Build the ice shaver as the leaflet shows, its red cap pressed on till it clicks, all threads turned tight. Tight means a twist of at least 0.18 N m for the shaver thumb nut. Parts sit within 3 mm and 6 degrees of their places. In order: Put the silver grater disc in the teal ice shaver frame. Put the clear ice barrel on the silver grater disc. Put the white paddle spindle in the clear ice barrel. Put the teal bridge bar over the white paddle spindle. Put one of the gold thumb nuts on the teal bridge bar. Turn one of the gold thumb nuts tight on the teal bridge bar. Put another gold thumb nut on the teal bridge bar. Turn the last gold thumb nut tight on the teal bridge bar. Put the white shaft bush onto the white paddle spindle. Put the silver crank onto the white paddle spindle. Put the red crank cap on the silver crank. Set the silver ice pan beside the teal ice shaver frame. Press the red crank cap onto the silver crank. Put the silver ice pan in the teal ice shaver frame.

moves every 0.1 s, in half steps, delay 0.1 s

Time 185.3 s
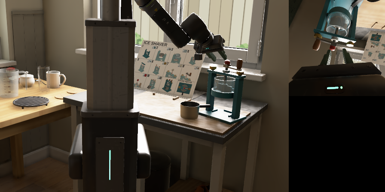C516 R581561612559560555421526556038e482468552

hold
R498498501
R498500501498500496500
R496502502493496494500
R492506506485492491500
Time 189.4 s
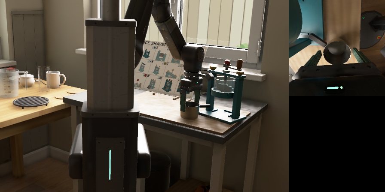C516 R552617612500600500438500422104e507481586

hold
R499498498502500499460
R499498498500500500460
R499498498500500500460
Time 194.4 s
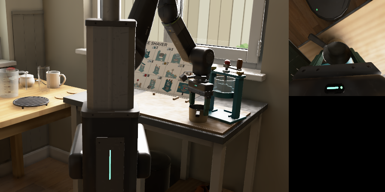C516 R560617601500600500449500586083e512481581

R499498498500500500500
hold
hold
hold
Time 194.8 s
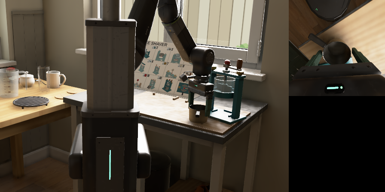C516 R560617601500600500450500587100e512481581

hold
hold
R497500499
R496500500
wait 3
R500486500
R500470500
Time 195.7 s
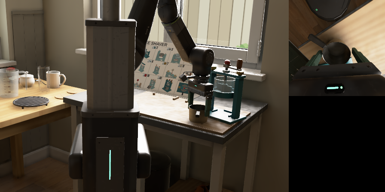C516 R560616601500600500450500587100e512481581

R497454499
R498444496501496493500
R503442481507472465500
R508446466515448437500
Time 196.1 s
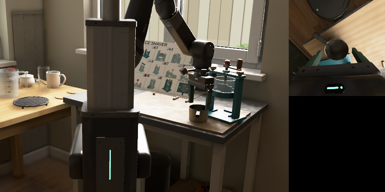C516 R561606601505600501447502585100e502475573

R503458471516444439500
R499474481511454459500
R499490492504474479500
R499496498
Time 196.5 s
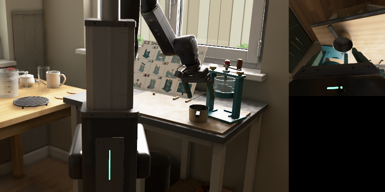C516 R561599595537591518424519562100e491470563

hold
hold
hold
R502498495501498497500
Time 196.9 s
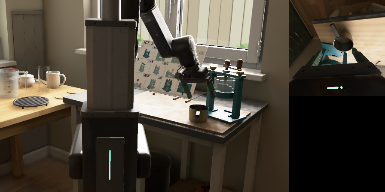C516 R561599596538590519423520561100e491470563

R510496487503492492500
R516496480505484487500
R512496478508478484500
R499496481511472485500
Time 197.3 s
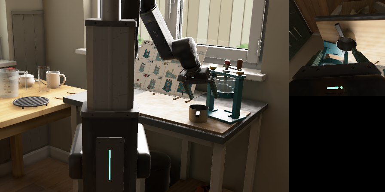C516 R564598592543586527419524553100e493470561

R484498487512472488500
R475500493511476495500
R480500498508486499500
hold
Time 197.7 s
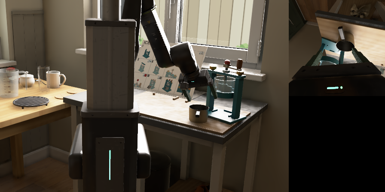C516 R561598590542581540412525541100e495470557

R496498502502498499500
hold
hold
R495502493508492499460
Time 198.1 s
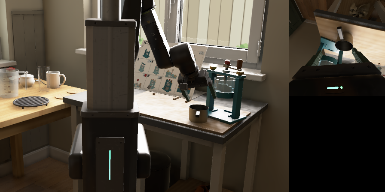C516 R560598590542581541412525540100e495470557

R493504488517482499460
R492506480530476505460
R487508479539474510500
R484512478540476514500
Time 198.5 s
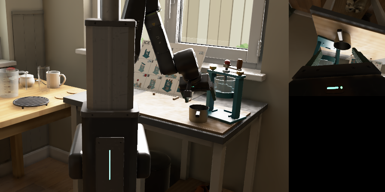C516 R559599587531572562406515530079e507473550

R485522485535480516461
R487528490527484517500
R495520498515492511500
R496510502
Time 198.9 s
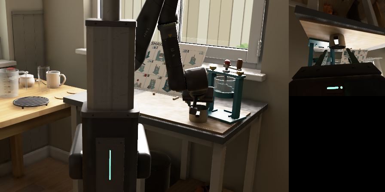C516 R557604584516560578402500521049e525481540

R497502503
hold
hold
hold
hold
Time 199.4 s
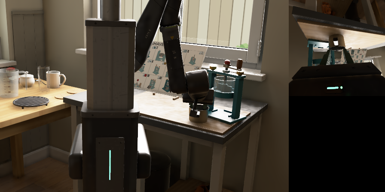C516 R557604584516560578402500521040e525482540

hold
hold
hold
R499500503
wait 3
R499514509
R501530517499500498500
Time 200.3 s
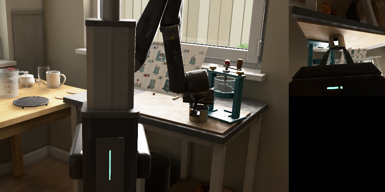C516 R557606585517560578402500521040e527482541

R501536517
R499532509
R499528503
R498526501
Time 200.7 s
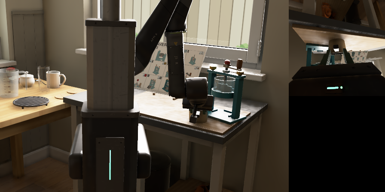C516 R557612587517560578402500521040e534487543

R498516501
hold
hold
R498500501500500500460
hold
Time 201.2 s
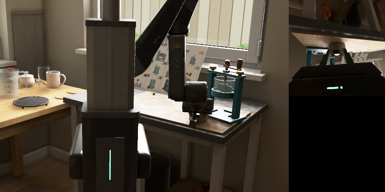C516 R557615587517560578402500521040e538490544

hold
hold
hold
hold
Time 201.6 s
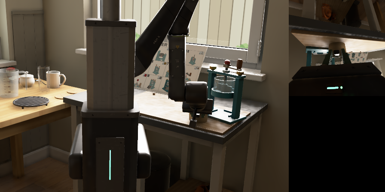C516 R557615587517560578402500521015e538490544

hold
hold
R498480501500502500500
R501464502500508500500
R502464506500520500500
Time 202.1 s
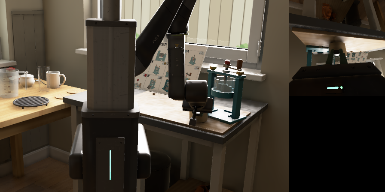C516 R558611587519560577403500523015e534487544

R506474510500530500500
R509486511500534500500
R511496511500534500500
R513500510500536500500
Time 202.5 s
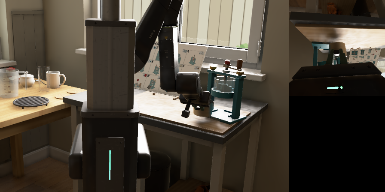C516 R560608589536561571411500546015e527483555

R514500514499536498500
R524500520499536498500
R532502526500534500500
R530502526500528500500
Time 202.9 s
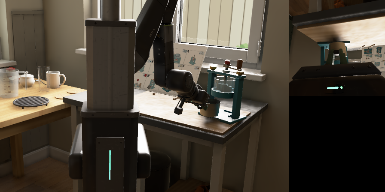C516 R565608593553561559426500567015e523483570

R524502522499520498500
R514500514
hold
hold
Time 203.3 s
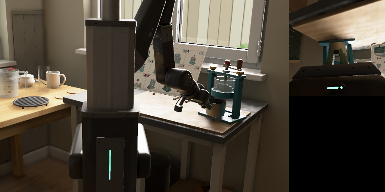C516 R569609596559561554432500574015e521483575

hold
R514500514502500499500
R531502528
R536502535
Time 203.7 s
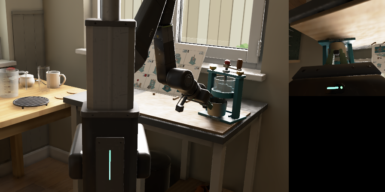C516 R572609599559560554432500573015e521484576

R533502532
R524506522
R514512512
R504508505
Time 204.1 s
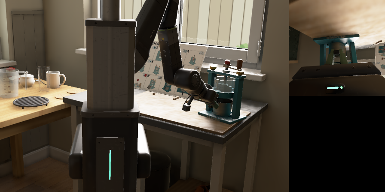C516 R578611604559560554432500574015e524486579

hold
hold
R498498501
R499498503500500500515
hold
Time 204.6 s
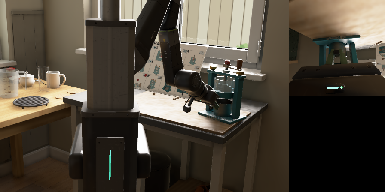C516 R578611604559560554432500574015e524486579

hold
hold
R497500499
hold
hold
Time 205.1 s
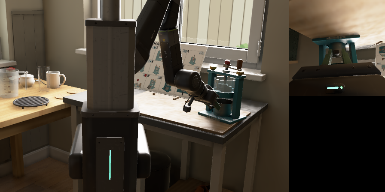C516 R578611605559560554432500574030e524486579

hold
R490486491
R480470484500500500530
R473452477
R470442474
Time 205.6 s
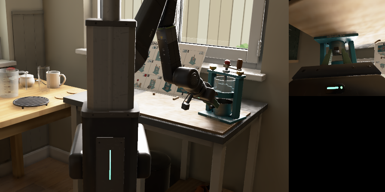C516 R575607602559560554432500574030e521484577

R470434474
R474432478
R480446482
R486462488
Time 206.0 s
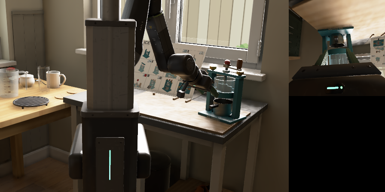C516 R569593597559560554432500574060e500472563

R494480496
hold
hold
hold
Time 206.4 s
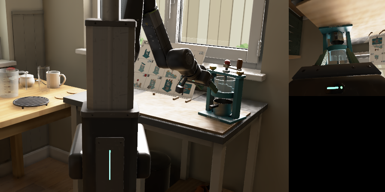C516 R569590596559560554432500574060e497471561

hold
hold
hold
hold
